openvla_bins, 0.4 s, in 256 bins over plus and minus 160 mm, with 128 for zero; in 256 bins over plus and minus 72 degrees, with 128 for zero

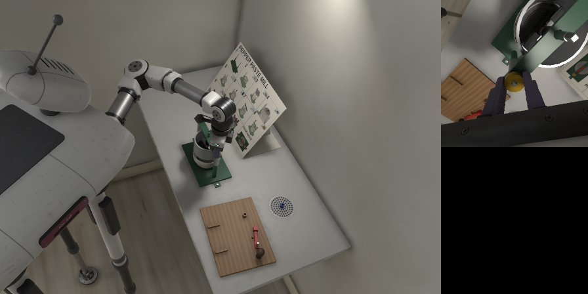R -10 14 1407, -9 60 79, 21 -76 61, 27. Camera 1304, 9 -61 -79

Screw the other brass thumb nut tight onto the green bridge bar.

128 128 128 123 162 173 0
